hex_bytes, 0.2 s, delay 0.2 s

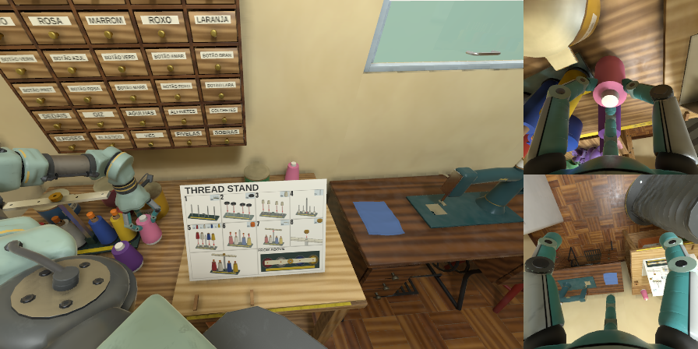R 456 128 -19, 0 100 0, -82 0 57, 142, tips 0 -82 147, 71 41 147, -71 41 147. L -397 594 459, 0 100 -3, 96 1 28, 34, tips 0 24 146, 23 -14 146, -21 -12 146. Base. Camera 1533, 0 65 76, 100 0 0

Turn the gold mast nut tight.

8008008008008008000008008008008008008008008008008008007EA800800800BF080085981785D7C381C7A87BF81C800800800
